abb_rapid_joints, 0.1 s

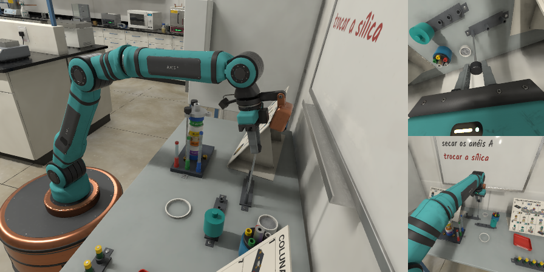R joints 14 23 61 1 78 0, 920 -208 230, 29 -6 -96, 23 97 1, 26. Camera 855 -831 588, -12 87 -49, 98 18 7
MoveAbsJ [13.8,22.9,61.5,0.7,78.3,-0.3], vmax, fine, tool0;
g_MoveTo 26.1;

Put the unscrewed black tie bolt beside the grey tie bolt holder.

MoveAbsJ [13.8,23.0,61.5,0.8,78.3,-0.3], vmax, fine, tool0;
g_MoveTo 42.1;
